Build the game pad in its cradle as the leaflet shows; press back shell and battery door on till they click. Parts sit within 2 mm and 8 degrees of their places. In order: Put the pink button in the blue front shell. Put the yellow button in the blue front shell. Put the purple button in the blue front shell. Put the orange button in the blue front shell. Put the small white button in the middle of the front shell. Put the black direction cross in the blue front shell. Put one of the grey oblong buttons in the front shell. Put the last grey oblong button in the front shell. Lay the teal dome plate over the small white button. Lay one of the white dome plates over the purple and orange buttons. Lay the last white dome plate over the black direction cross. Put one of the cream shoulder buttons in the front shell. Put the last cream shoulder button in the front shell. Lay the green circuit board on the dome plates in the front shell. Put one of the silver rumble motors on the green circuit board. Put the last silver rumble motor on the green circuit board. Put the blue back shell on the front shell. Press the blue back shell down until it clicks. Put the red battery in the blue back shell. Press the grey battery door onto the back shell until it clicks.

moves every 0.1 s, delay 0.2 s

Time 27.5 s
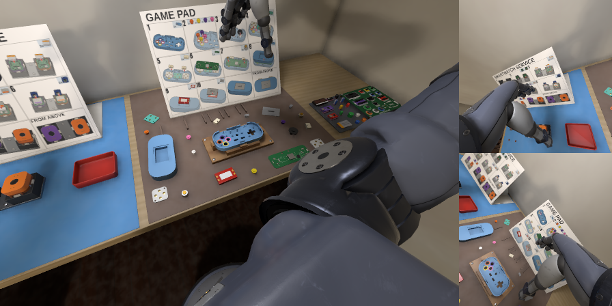C552 R507542355500600500426500567096t515488623i521606624m504606625r487607622l472604602e598513310 L398538327500600500574500433096t515512623i521394624m504394625r487393622l472396602e396524239 E452552

hold
R500498500 L500498500
R500495500e500495500 L500495500e500495500
R500490500e500489500 L500490500e500489500
R500485499e500484500 L500485499e499484500
R500480499e500481500 L500480499e500481500
R500476499e499479500 L500476499e501478501
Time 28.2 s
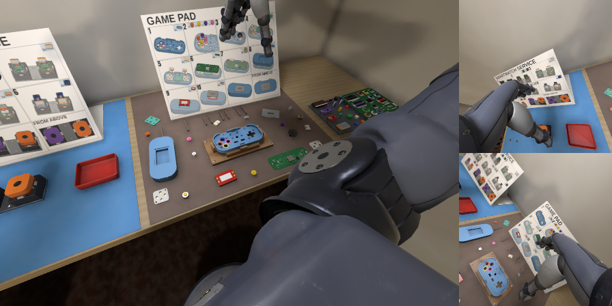C552 R507542355500600500426500567096t515488623i521606624m504606625r487607622l472604602e598513310 L398538327500600500574500433096t515512623i521394624m504394625r487393622l472396602e396524239 E452552

R500475500e499478500 L500475500e502478501
R500477500e499479500 L501477500e501478501
R500479500e500480500 L500479500e500479500
R500479500e500480500 L500479500e500479500
R500480500e500480500 L500480500e500480500
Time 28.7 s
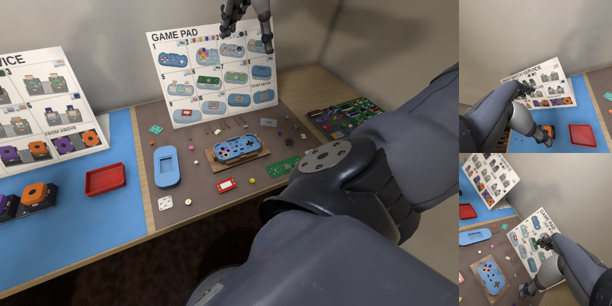C552 R507540355500600500426500567096t515488623i521606624m504606625r487607622l472604602e598513310 L398536327500600500574500433096t515512623i521394624m504394625r487393622l472396602e397524240 E452552

R500480500e500480500 L500480500e500480500
R500481500e500480500 L500481500e499481500
R500480500e500479500 L500480499e499480500
R500479499e500479500 L500479499e500479500
R500479499e500480500 L500480500e500479500
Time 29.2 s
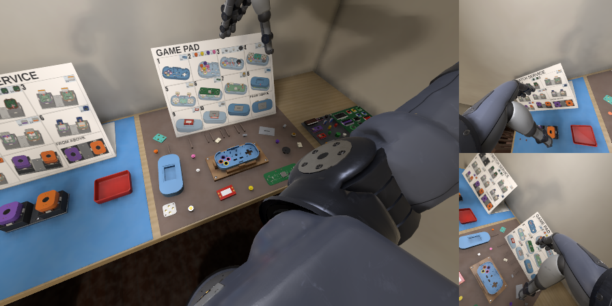C552 R507540355500600500426500567096t515488623i521606624m504606625r487607622l472604602e598513310 L398536327500600500574500433096t515512623i521394624m504394625r487393622l472396602e397524240 E452552

R500479500e500480500 L500480500e500479500
R500479500e500479500 L500479500e500479500
R500479500e500479500 L500479500e500479500
R500480500e500480500 L500480500e500480500
R500481500e500480500 L500481499e500481500
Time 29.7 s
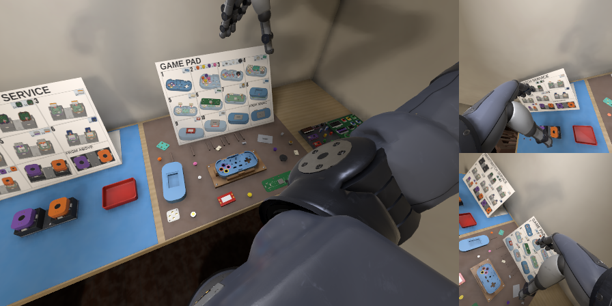C552 R507540355500600500426500567096t515488623i521606624m504606625r487607622l472604602e598513310 L398536327500600500574500433096t515512623i521394624m504394625r487393622l472396602e397524240 E452552

R500481500e500480500 L500480499e500481500
R500480499e500480500 L500479500e500480500
R500479499e500480500 L500479500e500479500
R500480500e500480500 L500481500e500480500
R500484500e500481500 L500484500e498482499
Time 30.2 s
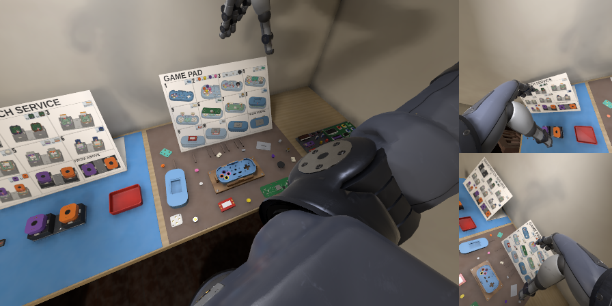C552 R507540355500600500426500567096t515488623i521606624m504606625r487607622l472604602e598513310 L398536327500600500574500433096t515512623i521394624m504394625r487393622l472396602e397524240 E452552

R500488500e501484500 L500488500e497486499
R499493500e501491500 L499493499e498492499
hold
hold
hold
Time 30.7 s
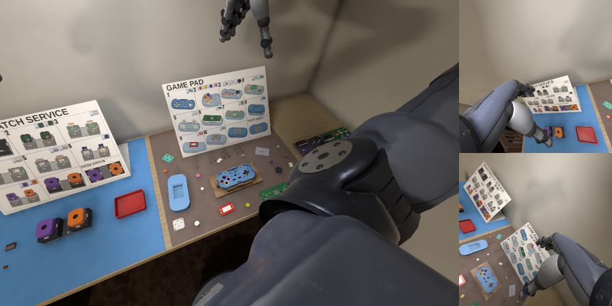C551 R507542355500600500426500567096t515488623i521606624m504606625r487607622l472604602e598513310 L398538327500600500574500433096t515512623i521394624m504394625r487393622l472396602e396524239 E452552

L501499500
hold
hold
Li498500500m500512501r500507501l500501501
Li496500500m500543488r500533498l502518507
Li495500500m501559464r502562474l505549500
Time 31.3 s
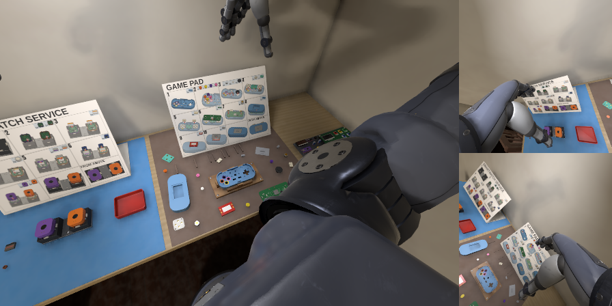C552 R507542355500600500426500567096t515488623i521606624m504606625r487607622l472604602e598513310 L398538327500600500574500433096t515512623i521394624m504394625r487393622l472396602e396523239 E452552

Lm502545454r502555453l507563474
Li498500500m502521465r503532452l505544454
Lm501505485l503517458
Lm501502493r500501491
R500500499 Lm500500495r500500497l501500496
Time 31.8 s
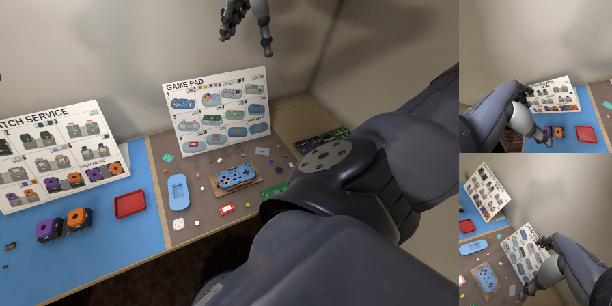C552 R507542355500600500426500567096t515488623i521606624m504606625r487607622l472604602e598513310 L398538327500600500574500433072t515512623i516396624m506456580r490460575l478462572e396523239 E452552

Rm500499500 Lr501500498l501500498
Ri498500500m500488501r500494501l500499500 Lr500500498
Ri496500500m500457488r500467498l502482507 Lr500500498
Ri495500500m502442464r502438474l505451500 Lr500500498l500499499
Rm502455454r502444453l507437475
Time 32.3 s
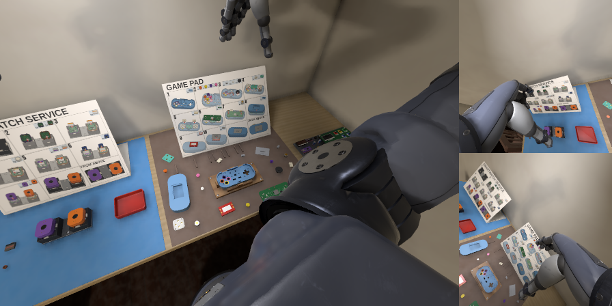C552 R507542355500600500426500567096t515488623i520606624m504599626r487603622l472603603e598513310 L398538327500600500574500433072t515512623i516395624m506456574r490461569l479462560e396523239 E452552

Ri498500500m502479465r503468451l505455455
Rl503483458 Lr500499499
Rm500498493r500499491l500499479
Rm500500495r501500498l501500496
R499506500500499500500t500507501i499493501r500501496l501501498 L499505496500501500500t500493502i500507502
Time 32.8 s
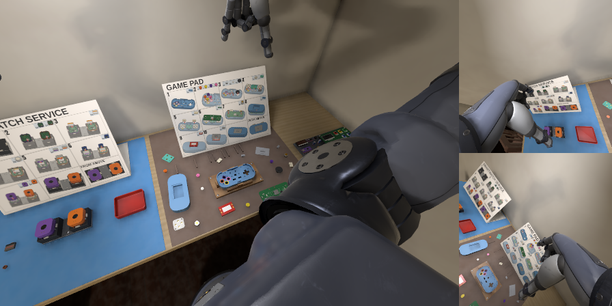C552 R507542355500600500426500567071t515488623i516605624m506543579r490539570l478538564e598513310 L398538327500600500574500433072t515512623i516395624m506456574r490460567l479461559e396523239 E452552

R496519500500496500500t500512501i499489501r500501496 L499516489500503500500t500488501i500511501
R492532500500493500500t500513501i500488501 L498528481500505500500t500489501i500512501
R489542500500491500500t500511498i500487493l500500499 L497537475500507500500t500490499i500512495
R488548501500491500500t500511492i500487487 L496541471500508500500t500491495i500512488
R488549500500491500500t501514483i501487483e499513512 L496542470500508499500t500489488i501513483e477528466
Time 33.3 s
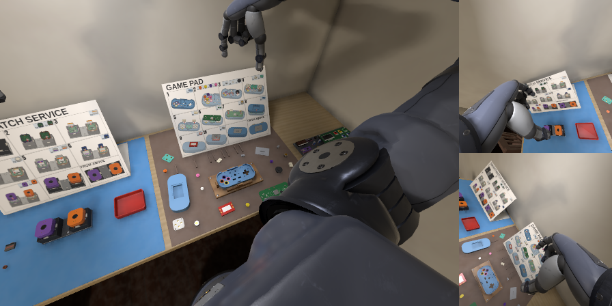C552 R505552355500600500421500562053t515500624i515593625m506544574r490540566l479539560e598516313 L398546321500600500570500429054t515501625i516407625m506456574r490460567l479461559e391528235 E452552

R489549500501490500500i501490489e497510512 L497543470500508499500t501488484i501510487e480527465
R490550500501490500500t501510490i502490495 L498543470499509500500t501490486i501510493e484526465
R490550500500490500500t500510496i501490499 L498543471499509500500t501488492i501510498
R489550501500490500500t501510499i502488500 L498543471500508499500t500490497i501512500
R489550501500490500500t501510499i501490500 L497543471500508499500t501488499i501511500
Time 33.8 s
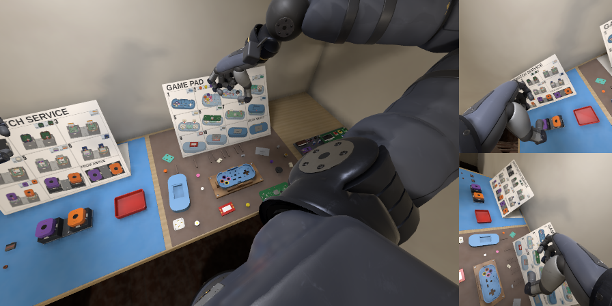C551 R499579356500600500411500546025t517518607i517573608m506544574r490540566l479539560e597524321 L396570305499600500558500419027t517483608i517426608m506456574r490460567l479461559e379544216 E452552

R489550501501490500500i501495500 L497542471500508500500t501492500i501505500
R489549501501490501500t500505500i500496500 L497542470500508500500i501504500
R489549500500490501500i500498499 L498543470499508500500t500495500i500502500
R489550500500490500500t500503497i502490495m500500498r500500498l500500498 L498543471499508500500t500501499i501506498m500500499r500500499e502516459
R489550501501490500500t500502500i500499500m500500501r500500499l501500500 L498542471500508500500t500502500i500501500m500500501e505514460
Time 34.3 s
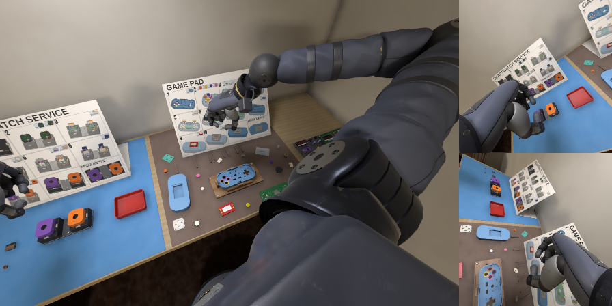C551 R493607356500600500404500528007t517530607i518562608m506543574r490540566l479539560e592536332 L395593289500600500545501411008t518470606i518438608m506456574r490460567l479461559e376559195 E452552

R489550501501491500500t501503498i501496498m501500500l500500499 L497542471500508499500t500499499i500502499m500500501e507513460
R490550500500491500500t500501501i499504502m500500501r500500501l500500501 L497543470500509499500t501490496i501508496m500500498r500500498l500500498e509511461
R490545500500491500500 L497543470500509500500t500497500i499500500m500500499r500500501l500501500e510508463
R492536501501493500500 L498543470500508500500i499497501m500500501r500500501l500500501
R495524501501495500500 L498542471500508500500i499494503m500500502r500500501
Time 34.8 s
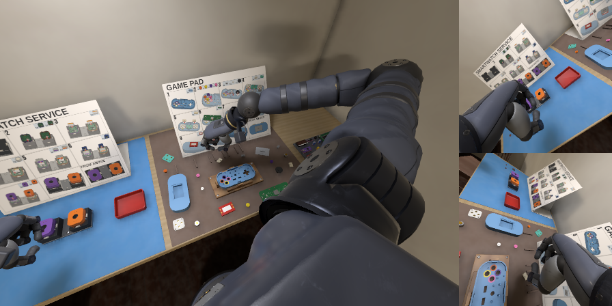C552 R487634356500600499401500510002t518534605i519558607m506543574r490540566l479539559e585556340 L394617273500600500530500405000t518465604i519445605m506457573r490460565l479461558e379566173 E452552

R498511500 L498542471500508500500t500501501m500500501
L498539473500507500500
L498532477500506500500
L498521485500504500500
L499509494
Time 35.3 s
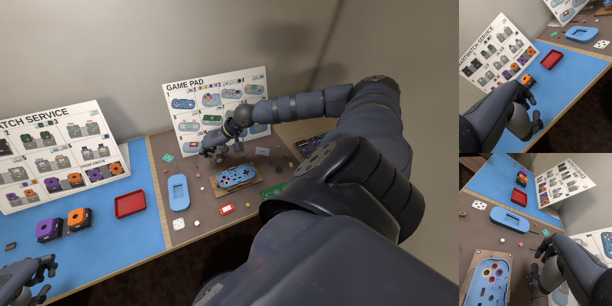C551 R485643357500600500400500504003t518533606i518560607m506543574r490540566l479539560e581565341 L393639258500600500516500401003t518466606i518440608m506457575r490460566l479461560e385569158 E452552

L500502499
hold
hold
B498500498
L500500500 B490500490
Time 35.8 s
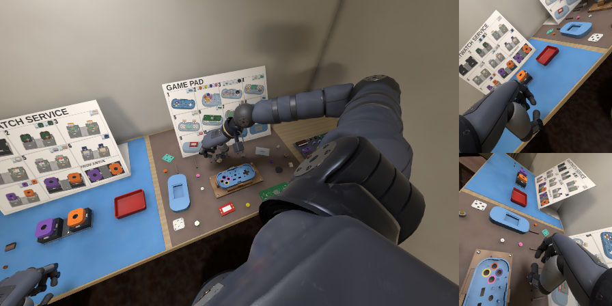C552 R485643356500600500400500504003t518533606i518560607m506543574r490540566l479539560e581565341 L392643255500600500514500401003t518466606i518439608m506457575r490460566l479461560e386569155 E452552

B478500477
B467501464
L505497498 B457502454
R505498498 B448503446
B441503440
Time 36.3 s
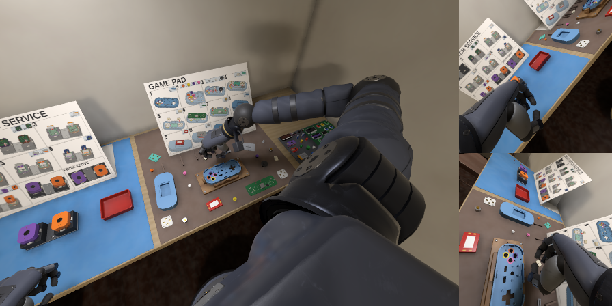C552 R485643356500600500400500504003t518533606i518560607m506543574r490540566l479539560e578565344 L393643255500600500514500401003t518466606i518439608m506457575r490460566l479461560e387569154 E452552

L500500499 B437504436
L500500499 B436504434
B436504435
R500500500 B439503439
B444503443
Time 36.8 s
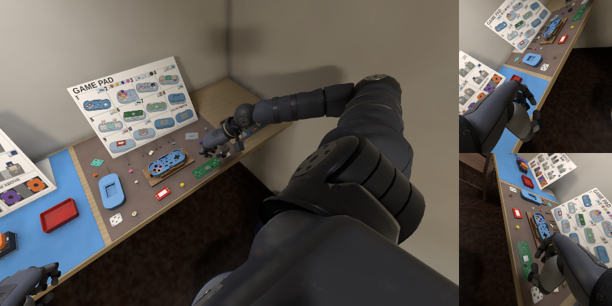C552 R485643357500600500400500504003t518533606i518560607m506543574r490540566l479539560e575565345 L392643255500600500514500401003t518466606i518439608m506457575r490460566l479461560e385570155 E452552

B452503450
B461502460
R497501501 B472501473
R496501501 L497501500 B484501485
B496500495
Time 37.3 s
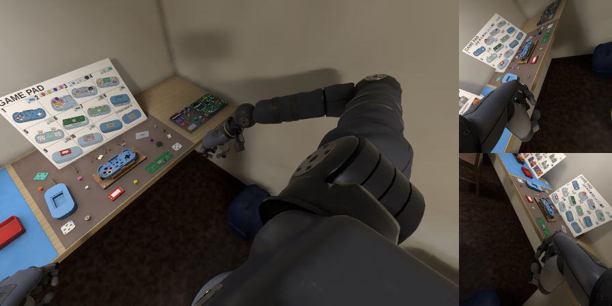C551 R485643357500600501400500504003t518533606i518560607m506543574r490540566l479539560e578565343 L392643256499600500514500401003t518466606i518439608m506457575r490460566l479461560e384570156 E452552

R496501501 B508500499
B520500499
R498501502 B531500497
B541500496
B550500495
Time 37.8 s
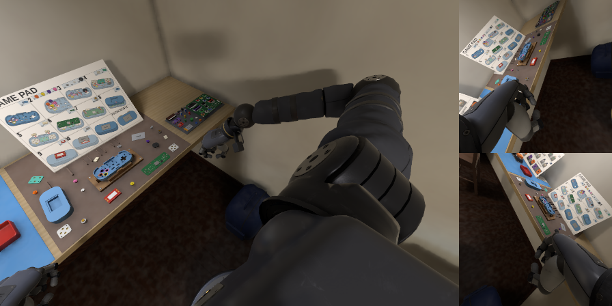C551 R484643357500600501400500504003t518533606i518560607m506543574r490540566l479539560e581565341 L392642255500600500514500401003t518466606i518439608m506457575r490460566l479461560e387570155 E452552

B557500495
B561500496
B564500496
B566500497
L500500500 B566500497
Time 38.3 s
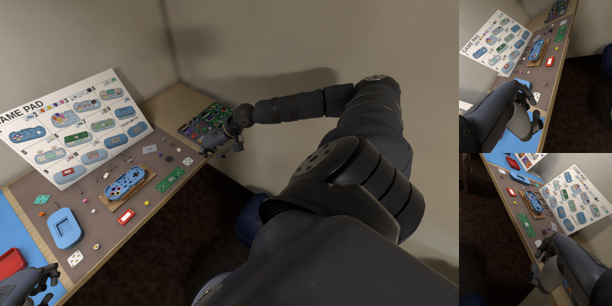C551 R485643357500600500400500504003t518533606i518560607m506543574r490540566l479539560e583565339 L392643255500600500514500401003t518466606i518439608m506457575r490460566l479461560e389569153 E452552

B562500497
B557500497
B550500498
B542500498
B532500499
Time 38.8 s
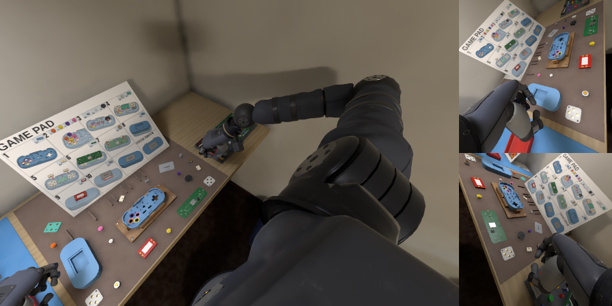C552 R485643356500600500400500504003t518533606i518560607m506543574r490540566l479539560e584565339 L393643255500600500514500401003t518466606i518439608m506457575r490460566l479461560e389569153 E452552

B521500499
B509500500
hold
hold
hold
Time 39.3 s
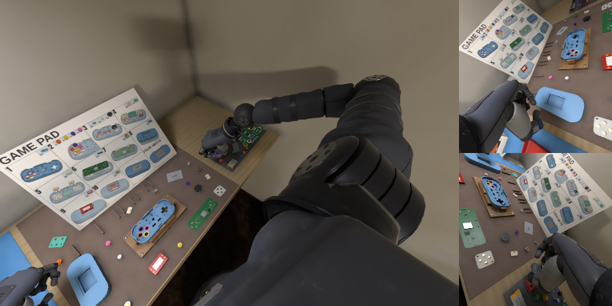C552 R485643356500600500400500504003t518533606i518560607m506543574r490540566l479539560e582565341 L393643255500600500514500401003t518466606i518439608m506457575r490460566l479461560e387569155 E452552

hold
hold
hold
hold
hold
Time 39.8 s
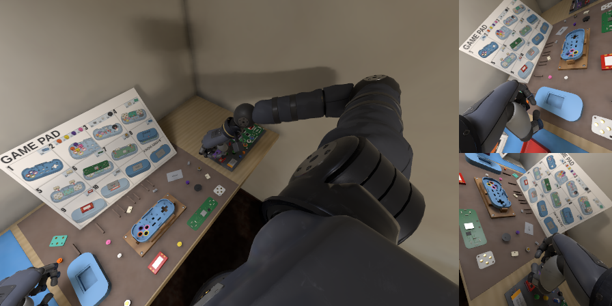C552 R485643356500600500400500504003t518533606i518560607m506543574r490540566l479539560e581565341 L393643255500600500514500401003t518466606i518439608m506457575r490460566l479461560e387569155 E452552

hold
hold
E513502
E539505
E574509
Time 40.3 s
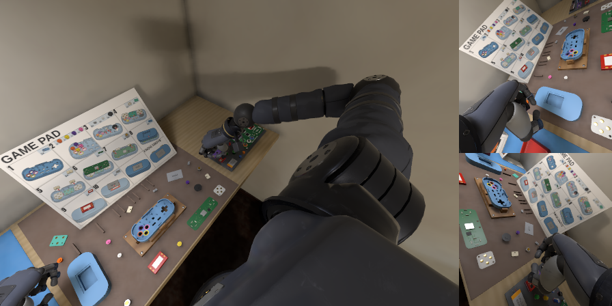C552 R485643357500600500400500504003t518533606i518560607m506543574r490540566l479539560e581565341 L392643255500600500514500401003t518466606i518439608m506457575r490460566l479461560e386569155 E453552

E605513
E625515
E632516
E622515
E598512
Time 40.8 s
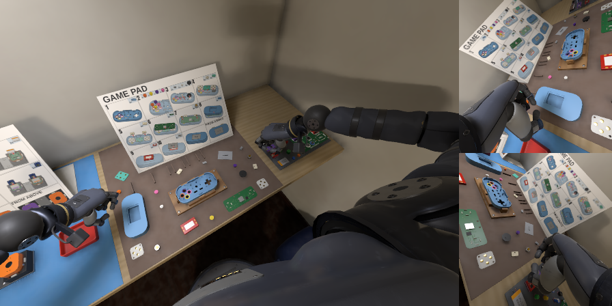C555 R544642350500600500413500549003t518533606i518560607m506543574r490540566l479539560e622564293 L415642302500600500467500405003t518466606i518439608m506457575r490460566l479461560e365568216 E479555

E563508
hold
hold
hold
hold
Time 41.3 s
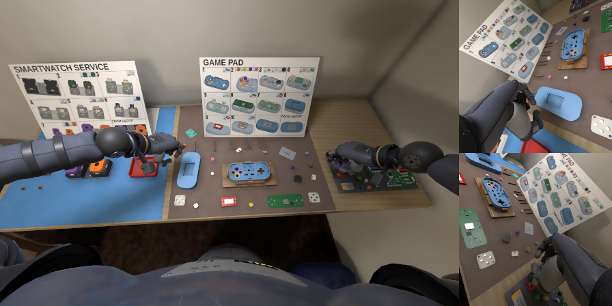C558 R589641323500600500440500580003t518533606i518560607m506543574r490540566l479539560e637563238 L452641331500600500431500427003t518466606i518439608m506457575r490460566l479461560e370567273 E504558

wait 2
L510502504
L522504509500501500500
L533506514500502500500
L540507517500503500500
L543507517500503500500
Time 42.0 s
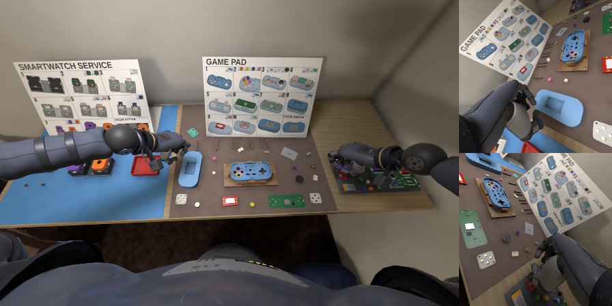C558 R590641322500600500441500581003t518533606i518560607m506543574r490540566l479539560e637563237 L457642333500600500430500428003t518466606i518439608m506457575r490460566l479461560e373570278 E504558

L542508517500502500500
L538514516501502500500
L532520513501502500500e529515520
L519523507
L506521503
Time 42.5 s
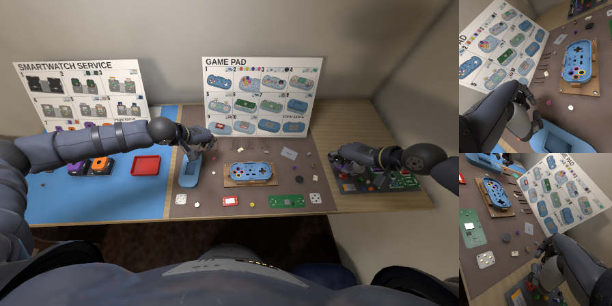C558 R589641322500600500441500581003t518533606i518560607m506543574r490540566l479539560e637563237 L479647342500600500427500432003t518466606i518439608m506457575r490460566l479461560e389581294 E504558

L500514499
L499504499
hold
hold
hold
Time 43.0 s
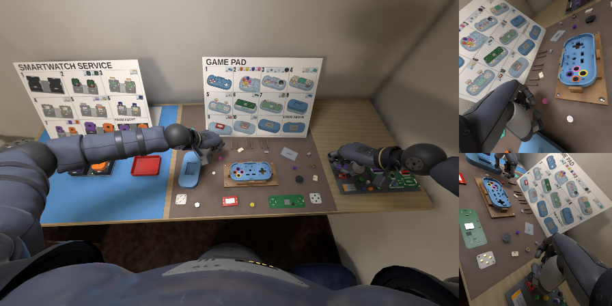C558 R590641322500600500441500581003t518533606i518560607m506543574r490540566l479539560e637563237 L484656344500600500426500432003t518466606i518439608m506457575r490460566l479461560e395586296 E504558

L495500502
L491500504
L493499504
hold
hold
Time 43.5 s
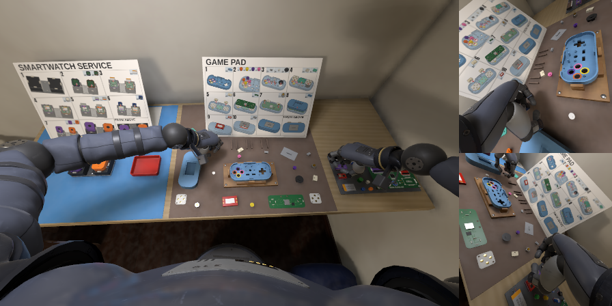C558 R589641322500600500441500581003t518533606i518560607m506543574r490540566l479539560e637563237 L482656345500600500427500432003t518466606i518439608m506457575r490460566l479461560e394585296 E504558

hold
L515500501500503500500
L532500501500506499500
L546500502500509500500
L551500503500510500500
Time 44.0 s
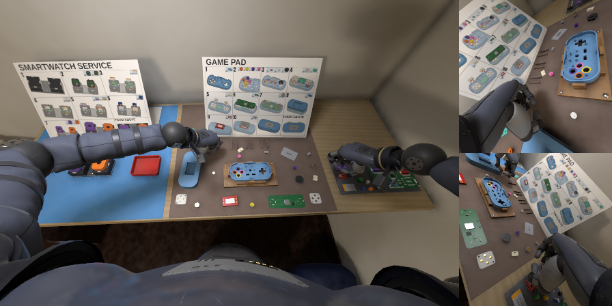C558 R590641322500600500441500581003t518533606i518560607m506543574r490540566l479539560e637563237 L484655346500600500425500433003t518466606i518439608m506457575r490460566l479461560e396585297 E504558

L546500502500509500500e536502520
L534500501500506500500
L518499501
hold
hold
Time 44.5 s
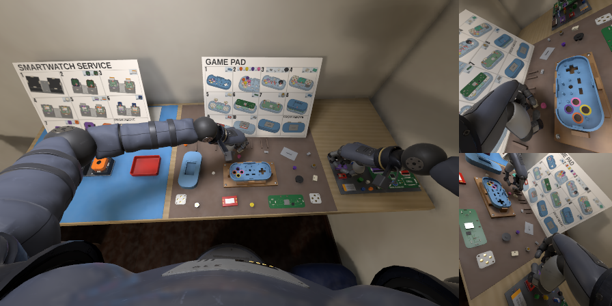C558 R589641322500600500441500581003t518533606i518560607m506543574r490540566l479539560e637563237 L507655347500600499416500446003t518466606i518439608m506457575r490460566l479461560e413587307 E504558

hold
L501507498500501500500
L502514496
L501514496
L500510498
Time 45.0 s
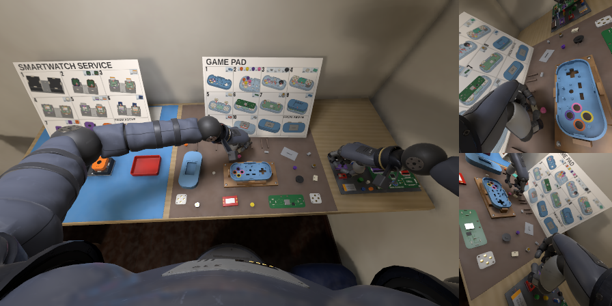C558 R589641322500600500441500581003t518533606i518560607m506543574r490540566l479539560e637563237 L508656347500600500416500446003t518466606i518439608m506457575r490460566l479461560e415588307 E504558

L500506499
L500502500
hold
hold
hold
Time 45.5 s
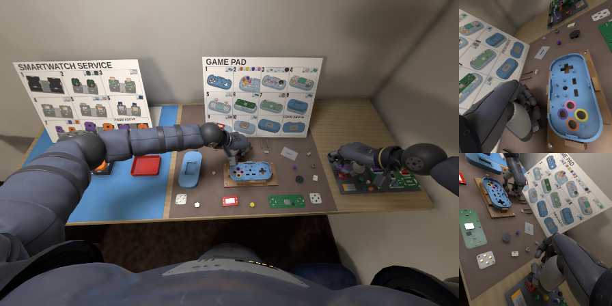C558 R589641322500600500441500581003t518533606i518560607m506543574r490540566l479539560e637563237 L509661346500600500415500447003t518466606i518439608m506457575r490460566l479461560e416590306 E504558

Lt500496500i501504500
Lt500495500i501505500
Li500505500
Li500505500
Lt500501500i500503500
Lt500501499i500502499m500500499r500500499l500500499
Li500501498m500500497r500500497l500500497
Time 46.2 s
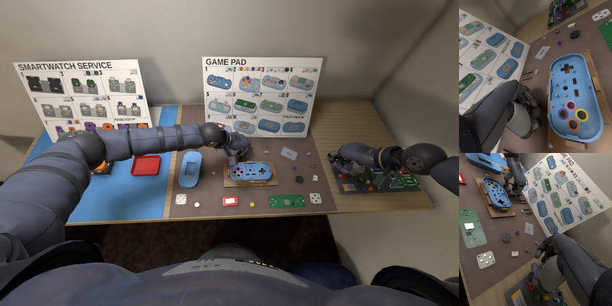C558 R589641322500600500441500581003t518533606i518560607m506543574r490540566l479539560e637563237 L509661346500600500415500447000t518462607i519444608m506457575r490460566l479461560e416590306 E504558

Lt500497498i500503498
Lt500497499m500500497r500500497
Lm500500497r500499498l501499498
Lr500499498
Lm500500498
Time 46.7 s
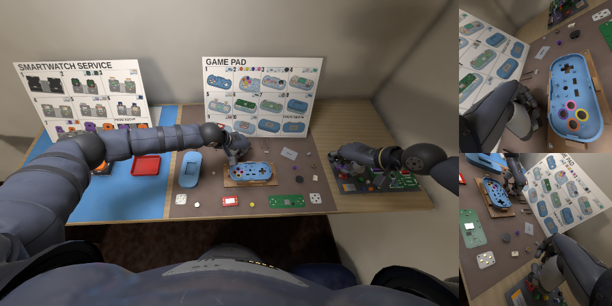C558 R589641322500600500441500581003t518533606i518560607m506543574r490540566l479539560e637563237 L509661346500600500415500447000t518464606i519445608m506457572r490460563l478461557e416590306 E504558

Lr500500499l500500499
L500498500
L500486500
L500472498501501500500
L501466488501509500500
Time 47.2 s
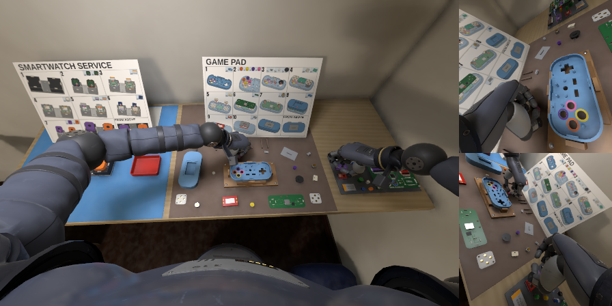C558 R589641322500600500441500581003t518533606i518560607m506543574r490540566l479539560e637563237 L509660346500600500415500447000t518464606i519446608m506457569r490459561l479460555e416590306 E504558

L502470475500519500500
L503482465499529500500
L505495460499534500500e498483507
L504505468500526500500e502492505
L503510479500515500500
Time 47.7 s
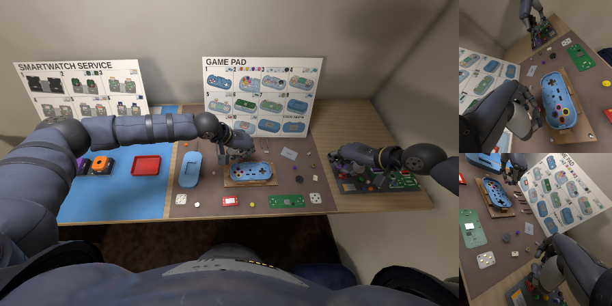C558 R590641322500600500441500581003t518533606i518560607m506543574r490540566l479539560e637563237 L510647334500600500403500477000t517464606i519446608m506457569r490459561l479460555e411582309 E504558

L501509490499506500500
L500503497
hold
hold
L500505500
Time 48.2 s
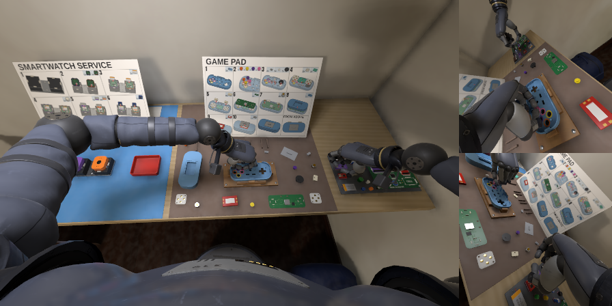C558 R589641322500600500441500581003t518533606i518560607m506543574r490540566l479539560e637563237 L511649326500600500400500496000t517464606i519446608m506457569r490459561l479460555e412580310 E504558

L500510500
L500510499
L500508500
L500507500
L500506500
